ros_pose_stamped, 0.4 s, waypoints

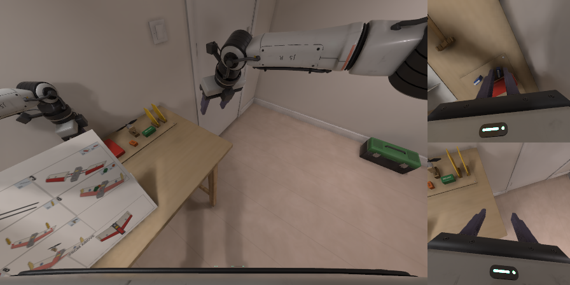R 622 3 174, 42 21 -88, 45 -89 0, 74. L 525 503 33, 0 0 -100, 85 53 0, 26. Base. Head 0 49. Camera 148 0 506, 66 0 -75, 0 -100 0
right_pose: {position: {x: 0.6217, y: 0.0033, z: 0.1741}, orientation: {x: -0.943, y: -0.225, z: -0.238, w: 0.056}}
right_gripper: {position: 0.0744}
left_pose: {position: {x: 0.5252, y: 0.5033, z: 0.0334}, orientation: {x: -0.483, y: -0.876, z: 0.000, w: 0.001}}
left_gripper: {position: 0.0264}
base: {forward: 0.0000, left: 0.0000, turn_left: 0.000}
head: {pan: 0.001, tilt: 0.849}

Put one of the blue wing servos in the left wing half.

right_pose: {position: {x: 0.6216, y: 0.0032, z: 0.1742}, orientation: {x: -0.944, y: -0.219, z: -0.242, w: 0.054}}
left_pose: {position: {x: 0.5253, y: 0.5033, z: 0.0338}, orientation: {x: -0.483, y: -0.875, z: 0.000, w: -0.001}}
left_gripper: {position: 0.0004}
base: {forward: -0.0003, left: 0.0000, turn_left: 0.000}
head: {pan: -0.001, tilt: 0.848}
